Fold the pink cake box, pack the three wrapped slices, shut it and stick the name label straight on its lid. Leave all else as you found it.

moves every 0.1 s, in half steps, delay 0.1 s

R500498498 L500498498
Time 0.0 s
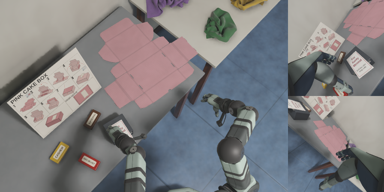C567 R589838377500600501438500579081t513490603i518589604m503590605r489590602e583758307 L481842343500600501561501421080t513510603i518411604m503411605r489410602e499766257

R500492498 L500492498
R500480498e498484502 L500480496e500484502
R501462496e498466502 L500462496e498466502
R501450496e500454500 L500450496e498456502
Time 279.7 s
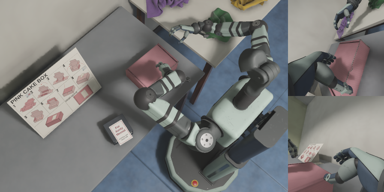C567 R555858487433544441429441537050t512508604i518570605m504571605r490571602e657821476 L537857432488598513530516406080t512510603i518411604m503411605r489410603e510778363

hold
hold
hold
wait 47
L497500494501502496500t500499501i500501501m500501500r500501500
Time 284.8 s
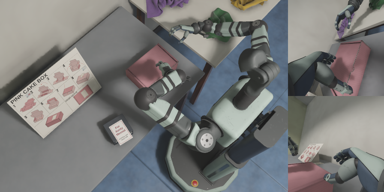C567 R555858487433544441429441537050t512508604i518570605m504571605r490571602e657821476 L537857432488598513530516406080t512510603i518411604m503411605r489410603e510777363

L486498484509512477500t500490501i500509501m500504500r500504500e448528420
L472496473517522458500t500487501i500512501m500508500r500507500e419550351
L463492464523528445500t500485501i500514501m500510500r500510499e425578324
L461490465529532440500t500488500i500511500m500511500r500511499e451592337
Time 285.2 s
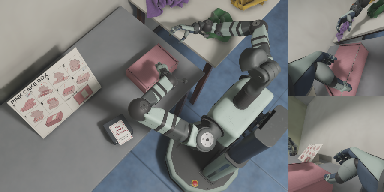C567 R555858487433544441429441537050t512508604i518570605m504571605r490571602e657821476 L534856429509597521524518405069t512500604i518421605m503416605r489415603e498787338

L462490467531534440500t500488500i500511500m500511500r500511500e475594368
L462490469531534440500t500490500i500511500m500511500r500510500
L462494469527530440500t500496500i500505500m500511500r500511500
L464496470523524443500t500497500i500504500m500505500r500505500
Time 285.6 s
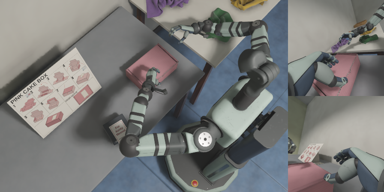C567 R555858486433544441429441537050t512508604i518570605m504571605r490571602e657821476 L527854423554578532512531406043t512487604i518434605m503429605r489428602e496803316

L468496474519518445500t500498500m500505500r500505500
L473496475515512446500t500496500i500504500m500501500r500503500
L479496476507504445500t500501500i500501500r500501500
L483498478501496443500t500499500i500501500m500501500r500502500
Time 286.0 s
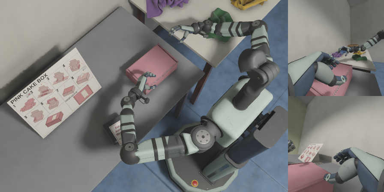C567 R555858487433544441428441537050t512508604i518570605m504571605r490571602e657821476 L522852417582546533515539409036t512485604i518437605m503435605r489435602e496814314

L486496482495488444500i500499500m500502500
L488494483489482441500t500499500
L492494483482476440500
L496494482474472439500
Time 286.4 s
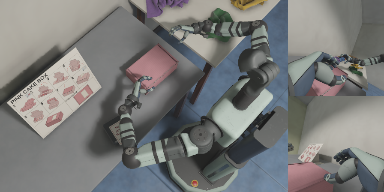C567 R555858486433544441429441537050t512508604i518570605m504571605r490571602e657821476 L519850414591511541537524410036t512485604i518437605m503436605r489436602e498821309

L498492484466466438500
L500492486462462436500
L500494484460460439500
L498494482460460440500
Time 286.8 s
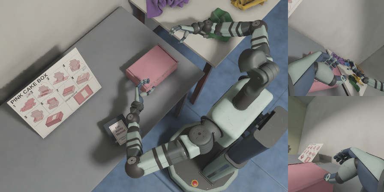C567 R555858486433544441429441537050t512508604i518570605m504571605r490571602e657821476 L518848411575483563561480423035t512485604i518437605m503437605r489436602e502820298

L496496480461464442500
L493498479461464442500
L489500479463466446500
L485500478465468448500
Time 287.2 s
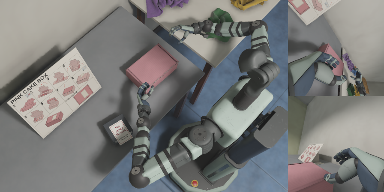C567 R555858486433544441429441537050t512508604i518570605m504571605r490571602e657821476 L515847408546477586559436451035t512485604i518437605m503437605r489436602e506815289

L481502476468470452500
L479504476468470454500
L474508473468470452500
L470508470467468450500
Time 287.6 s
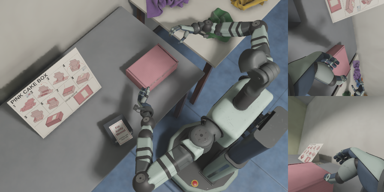C567 R555858486433544441429441537050t512508604i518570605m504571605r490571602e657821476 L510849403518486597539410480035t512485604i518437605m503437605r489436602e509811285

L466510468465466446500
L464510466463466446500
L475508475473476461500
L488502487486488484500
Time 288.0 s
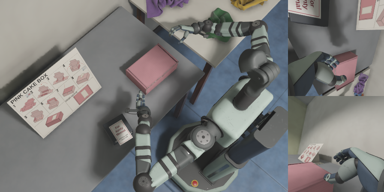C567 R555858486433544441429441537050t512508604i518570605m504571605r490571602e657821476 L502851397494507600503400507035t512485604i518437605m503437605r489436602e509808285

hold
L502498500500500500500
hold
hold
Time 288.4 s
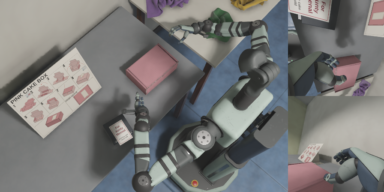C567 R555858486433544441429441537050t512508604i518570605m504571605r490571602e657821476 L501852396491510599499401510035t512485604i518437605m503437605r489436602e508808286

B499506502
B496518508
B493534515
B491546520
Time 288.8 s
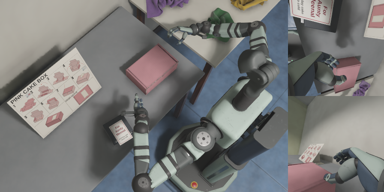C567 R549859481434544439428441536050t512508604i518570605m504571605r490571602e651821471 L498851389489511599499401511035t512485604i518437605m503437605r489436602e506808277

B489553522
B489554523
B490550521
B492538517
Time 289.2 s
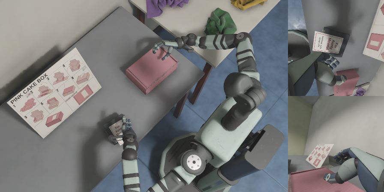C567 R527858454438545436425441530050t512508604i518570605m504571605r490571602e631821454 L482852360483510598498400510035t512485604i518437605m503437605r489436602e499808252

B495524511
hold
hold
hold
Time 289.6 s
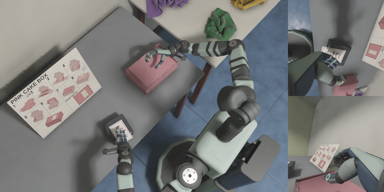C567 R522858448439545434425441529050t512508604i518570605m504571605r490571602e625821449 L479852353481510598498401510035t512485604i518437605m503437605r489436602e497808245

hold
hold
hold
hold
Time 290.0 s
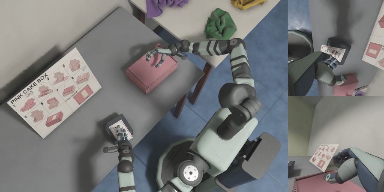C567 R522858448439545434425441529050t512508604i518570605m504571605r490571602e625821449 L479852353481510598498401510035t512485604i518437605m503437605r489436602e498808244

hold
L502518471500510500500
L501540441500518500500
L498550424502522500500
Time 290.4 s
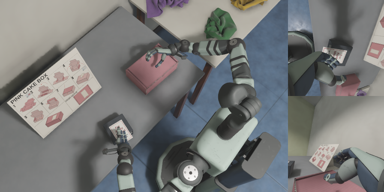C567 R522858449439544434425441529050t512508604i518570605m504571605r490571602e625821449 L479856348487511599499401511035t512485604i518437605m503437605r489436602e503810239

L499548426502522500500
L499550430500522500500
L499550430500522500500
L499550430500522500500
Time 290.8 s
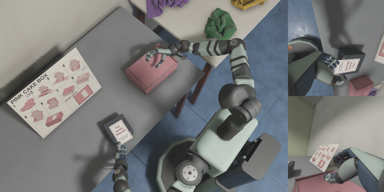C567 R522858449439544434425441529050t512508604i518570605m504571605r490571602e625821449 L480867332503510599500401510035t512485604i518437605m503437605r489436602e512811232

L500546434500522500500
L501528458
L502510484
hold
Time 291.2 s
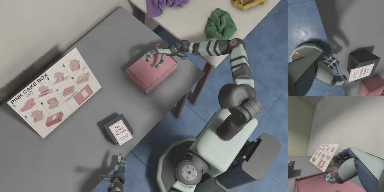C567 R522858448439545434425441529050t512508604i518570605m504571605r490571602e625821449 L480873323513510599501401510035t512485604i518437605m503437605r489436602e515811230

L502498502
hold
hold
L500498502
hold
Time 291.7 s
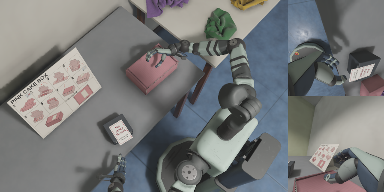C567 R522858449439545434425441529050t512508604i518570605m504571605r490571602e625821449 L480873324513510599501401510035t512485604i518437605m503437605r489436602e514811231

L500498502
hold
hold
hold
L505502526500502500500
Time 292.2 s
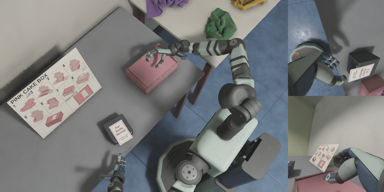C567 R522858449439545434425441529050t512508604i518570605m504571605r490571602e625821449 L480873324513510599501401510035t512485604i518437605m503437605r489436602e514811231

L506506550
L505508560
L505506556
L506502548
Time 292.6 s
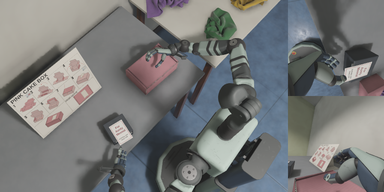C567 R522858449439545434425441529050t512508604i518570605m504571605r490571602e625821449 L480875335514510598501401510035t512485604i518437605m503437605r489436602e506811237

L507500541
L508500535
L508500531
L504498520
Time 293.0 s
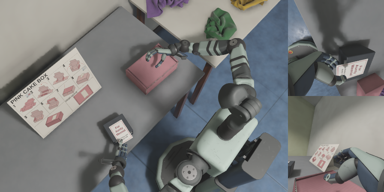C567 R522858449439545434425441529050t512508604i518570605m504571605r490571602e625821449 L481875343514510599501401510035t512485604i518437605m503437605r489436602e500812242

L503498506
hold
hold
hold
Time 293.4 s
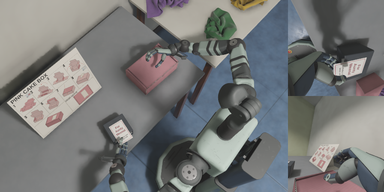C567 R522858449439544434425441529050t512508604i518570605m504571605r490571602e625821449 L481875344514510599501401510035t512485604i518437605m503437605r489436602e500812242

hold
hold
L502500498
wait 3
Lt500497500i500504500m500503500r500504500
Lt500495500i500505500m500505500r500505500
Li500505500r500505500
Lt500496500i500505500m500505500r500505500
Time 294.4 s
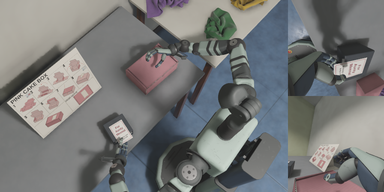C567 R522858449439544434425441529050t512508604i518570605m504571605r490571602e625821449 L481875344514510599501401510028t512481604i518441605m503441605r489440602e500812242

Lt500496500i500505500m500505500r500505500
Lt500496500i500505500m500505500r500505500
Lt500496500i500505500m500505500r500505500
Lt500496500i500505500m500505500r500505500
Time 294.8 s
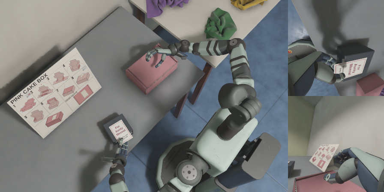C567 R522858449439544434425441529050t512508604i518570605m504571605r490571602e625821449 L481875344514510599501401510018t513477605i518447605m503446605r489446602e500812242

Lt500496500i500505500m500505500r500505500
Lt500495500i500506500m500505500r500505500
Lt500495500i500506500m500505500r500505500
Lt500495500i500506500m500505500r500505500
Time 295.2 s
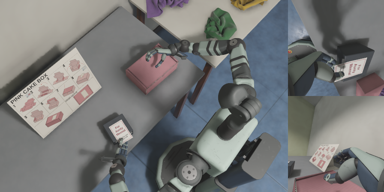C567 R522858449439544434425441529050t512508604i518570605m504571605r490571602e625821449 L481875344514510599501401510007t513472605i518453606m503452605r489452602e500812242

Lt500495500i500506500m500505500r500505500
Lt500495500m500505500r500505500
Lt500495500i500502499r500503500
Lt500498500i499505499m500501500r500503500
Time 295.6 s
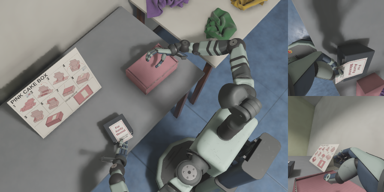C567 R522858449439545434425441529050t512508604i518570605m504571605r490571602e625821449 L482875344514510599501401510000t513468605i518456606m503457606r489457602e500812242

Lt500495498i499506498m500501499r500504500
hold
Lt500496498
hold
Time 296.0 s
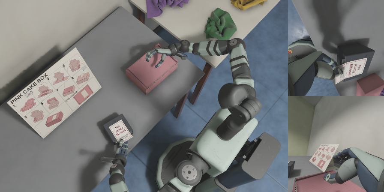C567 R522858449439545434425441529050t512508604i518570605m504571605r490571602e625821449 L481875344514510599501401510000t513467605i518456606m503457605r489461603e500812242

hold
hold
hold
L502496502
hold
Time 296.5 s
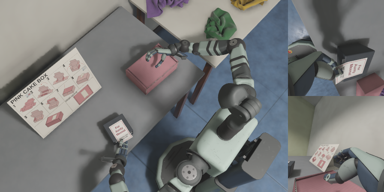C567 R522858449439545434425441529050t512508604i518570605m504571605r490571602e625821449 L481875344514511599501401511000t513467604i518456606m503458605r489461603e500812242

hold
L502492498
L501488496
L501482490
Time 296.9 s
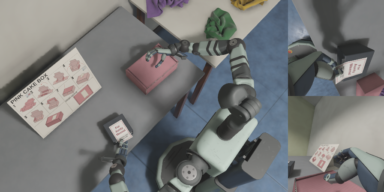C567 R522858449439544434425441529050t512508604i518570605m504571605r490571602e625821449 L481874344514511598501401511000t513466604i518453607m503457605r489461603e500811242

L500476486
L498468482r501502499
L499466478i500505498
L497460478i500502499m501502498
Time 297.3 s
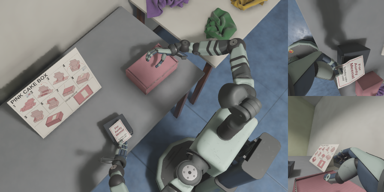C567 R523858448439545434425441529050t512508604i518570605m504571605r490571602e626821449 L481868341514510599501401510000t513467604i518457606m503457605r490462602e504811238

L497456476
L496450468
L495448456
L493448444
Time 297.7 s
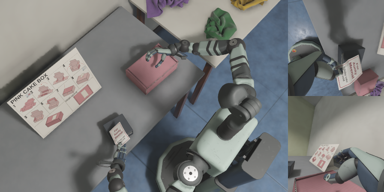C567 R522858449439544434425441529050t512508604i518570605m504571605r490571602e625821449 L480858334513510599501401510000t513467604i518457606m504457604r490462602e510811233

L493454440t501496499m500502500
L495470458
hold
hold
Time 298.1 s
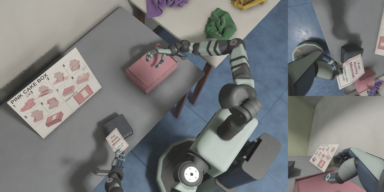C567 R523858448439545434425441529050t512508604i518570605m504571605r490571602e625821449 L479852325514510599501401510000t513466604i518456606m504457605r490462602e516812229

hold
hold
hold
L502500498
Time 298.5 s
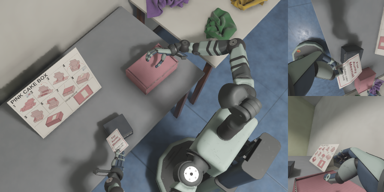C567 R522858449439544434425441529050t512508604i518570605m504571605r490571602e625821449 L479852326514510599501401510000t513466604i518456606m504457605r490462602e516812229

hold
hold
hold
R512498519520494485500t500504500i500496500m500496500r500496500 L522496546495500505500
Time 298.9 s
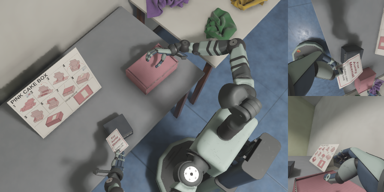C567 R522858449439545434425441529050t512508604i518570605m504571605r490571602e625821449 L479852326514510599501401510000t513466604i518456606m504457605r490462602e516812229

R523496539541486473500t500506500i500495500m500495500r500495500 L544494593491500507500
R527494553550484467500i500495500m500495500r500495500 L555494616489500507500
R527498551550484465500t500501500i500499500m500498500r500496500 L553494616491500507500
R528496549550484463500t501508499i500495499m500497499 L553492614491500509500
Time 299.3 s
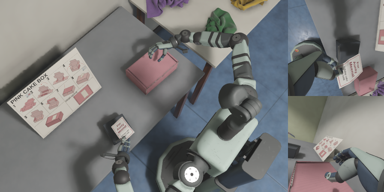C567 R527859459458575449412453503040t513513604i517565605m504566606r490566602e625807450 L488851348513518597506402517000t513466604i518456606m504457605r490462602e500808242

R528498547550482463500t500500501i500499500m500498500r500499500 L552492610489498509500e409474628
R528498547552482465500t500503500i500498500m500498500r500499500 L552492610489498509500
R526498547552484465500t500512498i500493499m500495499 L555494614491498507500
R526498547550484465500t499500500i500500501m500499500 L553492614491500507500
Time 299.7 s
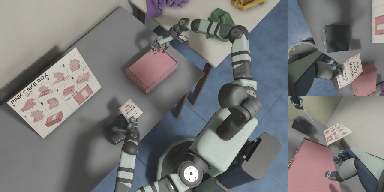C567 R533859470484596478405479479033t513517604i517562605m504563605r490564602e618791448 L498850372511526596512404525000t513466604i518456606m504457605r490462602e483802271

R526498543546486466500t500498500i500501500 L552492612489500509500
R517498526530490478500t500493501 L553492614489498509500
L555492614491498509500e523470664
R504500500i500501500 L555492614491500507500e539480652
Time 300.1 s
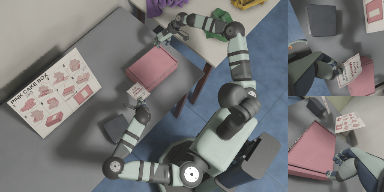C567 R537859477500600499405500469035t513516604i517563605m504563605r490564602e611782445 L508849397509534594517407532000t513466604i518456606m504457605r490462602e482793307

R502498498502500500500 L554492612491500507500
L554492612491500509500
R499498494500500500500 L554492612491500509500
L552492610491500507500
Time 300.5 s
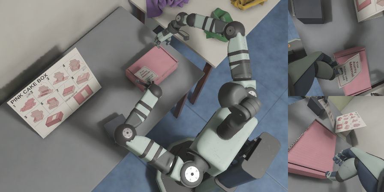C567 R537859477500600500405500469036t513515605i517564605m504563605r490564602e611782445 L519848422507541591522411539000t513466604i518456606m504457605r490462602e495788335

L549496603491498507500
L538512578493498507500
L525528551497500504500
R500496496 L511548525
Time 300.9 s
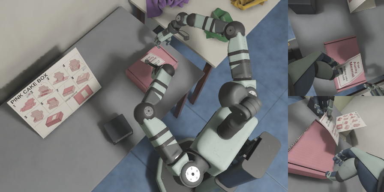C567 R537859477500600500405500470036t513515605i517564605m504563605r490564602e611782445 L527851440504547588525414544000t513466604i518456606m504457605r490462602e512789352

L501558506
L500540496
L500514496
L501500496
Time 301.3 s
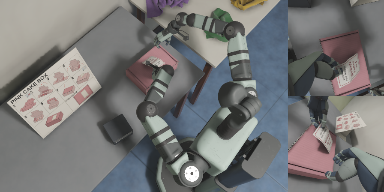C567 R537859477500600500405500469036t513515605i517564605m504563605r490564602e611782445 L527859441505546588525414544000t513466604i518456606m504457605r490462602e513794354

hold
L500498498
L493496505499498494500
R497500494 L487494510500496486500
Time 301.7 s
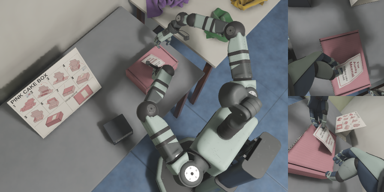C567 R537859477500600500405500470036t513515605i517564605m504563605r490564602e611782445 L526859442505547588524414544000t513466604i518456606m504457605r490462602e513794354

R479504480500498500500 L485496512502496486500
R461510463500494502500 L487500510503498490500
R450514454500494502500 L496508502501500494500
R450514454500494502500 L501514496
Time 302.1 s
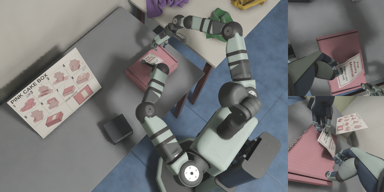C567 R530861472499600499406499467036t513515605i517564605m504563605r490564602e607783445 L524860444507545589516412544000t513466604i518456606m504457605r490462602e512796354

R452512454498492502500 L507518491
R452512458499494504500 L507518491
R459514463500494502500 L505518491
R468514470500496502500 L505518491
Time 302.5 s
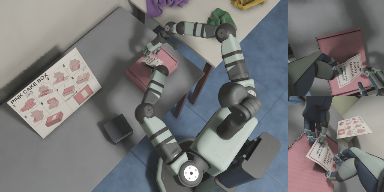C567 R521865463498600499407497462036t513515605i517564605m504563605r490564602e600785444 L525864444507545589516411544000t513466604i518456606m504457605r490462602e511798354

R479518480 L505518489
R491524489 L505518491
R497526494500498500500 L501510496
R500524496 L500502500
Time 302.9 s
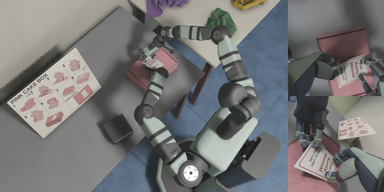C567 R518870461497600498408497461036t513515605i517564605m504563605r490564602e596788444 L526868443507545589516411544000t513466604i518456606m504457605r490462602e510800354

R501514496 L498498500
hold
hold
R502504498
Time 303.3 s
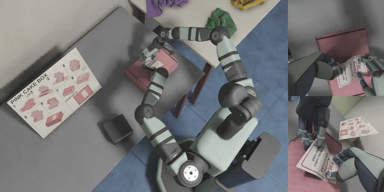C567 R517871460497600499408497461036t512515604i517564605m504563605r490564602e596789444 L525867443507545589516411544000t513466604i518456606m504457605r490462602e511800354

hold
hold
L500500496
Rt501500500 L498500496
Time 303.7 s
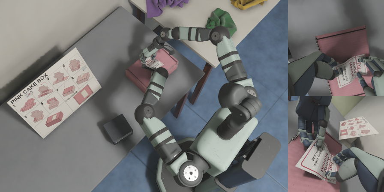C567 R517871461497600499408497461036t512515604i517564605m504563605r490564602e596789444 L525867443507545589516411544000t513466604i518456606m504457605r490462602e511800354

hold
hold
hold
L500498496
